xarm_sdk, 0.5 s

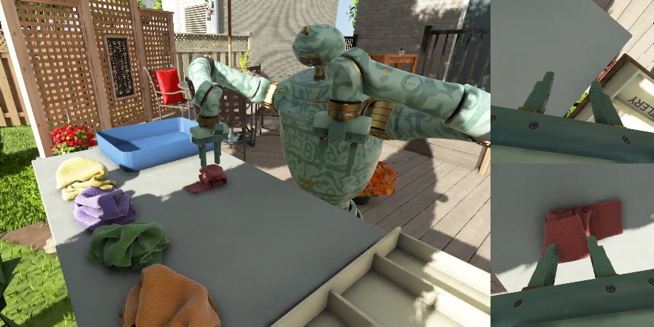R 535 -106 878, 0 -1 -100, 100 1 0, 40. L 444 288 972, 0 0 -100, -35 94 0, 50. Base. Camera 975 620 1232, -58 -72 -39, -78 62 1
right.set_servo_cartesian([534.6, -106.4, 878.4, -179.9, 0.5, 90.3])
right.set_gripper_position(312)
left.set_servo_cartesian([444.0, 287.7, 971.8, -179.8, -0.1, -159.4])
left.set_gripper_position(388)
base.move(0.0, 0.0, 0.0)

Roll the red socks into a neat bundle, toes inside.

right.set_servo_cartesian([530.1, -108.5, 838.8, -180.2, 0.1, 90.3])
left.set_servo_cartesian([443.9, 287.7, 971.9, -179.7, -0.1, -159.4])
base.move(0.0, -0.1, 0.0)
